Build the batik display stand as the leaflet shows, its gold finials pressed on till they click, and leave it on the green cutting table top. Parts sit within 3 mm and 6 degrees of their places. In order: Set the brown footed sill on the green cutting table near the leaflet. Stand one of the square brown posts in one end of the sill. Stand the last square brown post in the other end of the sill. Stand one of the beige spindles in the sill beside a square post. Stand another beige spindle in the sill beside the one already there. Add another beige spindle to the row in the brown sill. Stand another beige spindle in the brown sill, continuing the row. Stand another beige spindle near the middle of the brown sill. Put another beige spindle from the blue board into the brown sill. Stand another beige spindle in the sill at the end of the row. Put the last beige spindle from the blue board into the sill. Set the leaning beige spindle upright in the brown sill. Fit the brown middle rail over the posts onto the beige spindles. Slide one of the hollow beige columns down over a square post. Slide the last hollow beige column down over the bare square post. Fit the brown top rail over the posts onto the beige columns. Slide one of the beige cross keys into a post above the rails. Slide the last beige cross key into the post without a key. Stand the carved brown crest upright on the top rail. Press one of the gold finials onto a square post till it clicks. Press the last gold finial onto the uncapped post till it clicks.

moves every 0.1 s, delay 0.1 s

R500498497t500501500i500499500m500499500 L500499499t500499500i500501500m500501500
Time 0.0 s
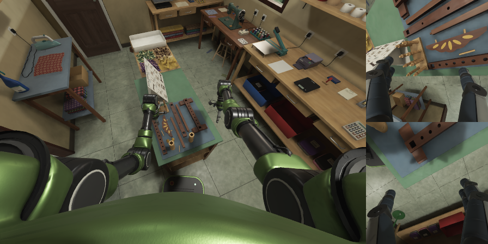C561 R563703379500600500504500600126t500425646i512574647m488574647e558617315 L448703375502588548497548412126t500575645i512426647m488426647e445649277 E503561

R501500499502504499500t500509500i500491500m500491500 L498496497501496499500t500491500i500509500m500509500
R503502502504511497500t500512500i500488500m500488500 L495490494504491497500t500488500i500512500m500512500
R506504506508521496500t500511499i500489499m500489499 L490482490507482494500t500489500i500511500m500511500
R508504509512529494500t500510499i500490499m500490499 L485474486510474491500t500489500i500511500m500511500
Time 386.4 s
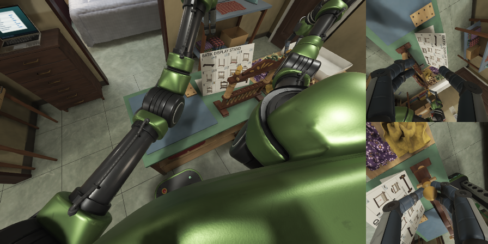C561 R642603416498599486508486401009t500489643i512516646m488514646e597574340 L524560392524591534507463593048t500533646i512468647m488468646e482575300 E474561

R499492498
hold
hold
R498497497
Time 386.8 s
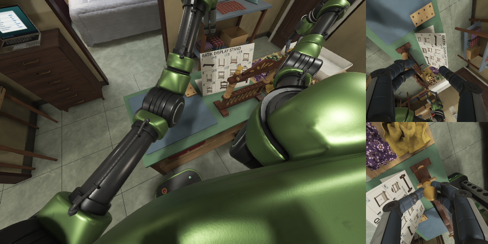C562 R642602416498599486508486401009t500489643i512516646m488514646e597573340 L524560392524591534507463593048t500533646i512468647m488468646e482575300 E474561

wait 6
R498498497
hold
hold
hold
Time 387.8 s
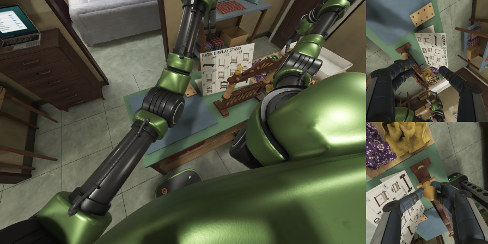C562 R642601416498599486508486401009t500489643i512516646m488514646e597573340 L524560392524591534507463593048t500533646i512468647m488468646e482575300 E474561

R499501497
R499504497
R499505497
R498504497
R498502498
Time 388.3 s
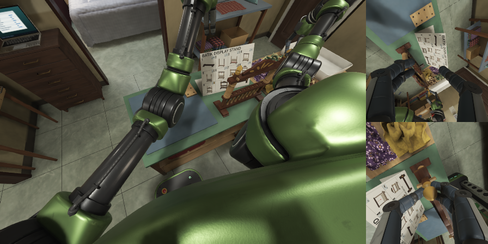C562 R642603416498599486508486401009t500489643i512516646m488514646e597574340 L524560392524591534507463593048t500533646i512468647m488468646e482575300 E474561

hold
hold
hold
Rt500515493i500485494m500486494
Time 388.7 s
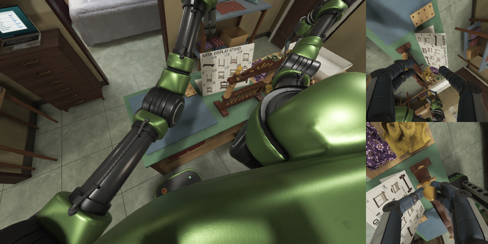C561 R642603416498599486508486401009t500489643i512516646m488514646e597574340 L524560392524591534507463593048t500533646i512468647m488468646e482575300 E474561

Rt500499500i500499500m500499500
R499500497t500499500i500501500m500501500
Rt500498500i500503500m500503500
Rt500497500i500504500m500504500
Rt500491501i500508500m500509499
